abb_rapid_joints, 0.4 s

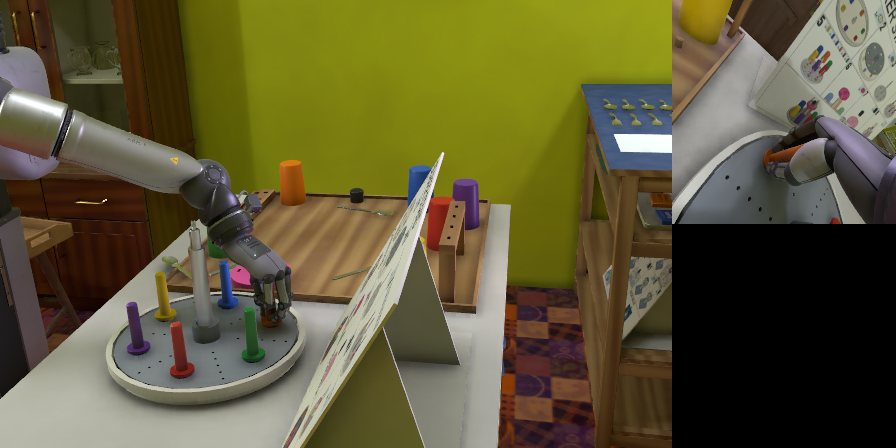R joints 108 42 46 83 -115 -48 84, 619 -249 842, 2 -1 -100, 90 -44 2, 10, tips 11 25 105, 17 47 104, 4 48 104, -8 34 55. Torso joints 724. Base. Camera 944 -1129 1336, -23 90 -37, 97 23 -4
MoveAbsJ [107.8,41.6,46.5,83.0,-114.9,-48.0,83.9], vmax, fine, tool0;
g_MoveTo 10.3;
Set_thumb [10.6,24.8,104.7];
Set_index [17.3,47.1,104.3];
Set_middle [3.9,48.1,104.5];
Set_ring [-8.2,33.8,55.1];
Set_torso [723.5];
Set_base [0.0,0.0,0.0];

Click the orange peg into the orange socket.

MoveAbsJ [108.9,41.9,46.2,83.8,-113.4,-48.9,82.7], vmax, fine, tool0;
g_MoveTo 0.0;
Set_thumb [12.7,31.2,103.7];
Set_index [18.1,54.7,106.8];
Set_middle [3.9,45.8,104.1];
Set_ring [-8.2,34.0,55.1];
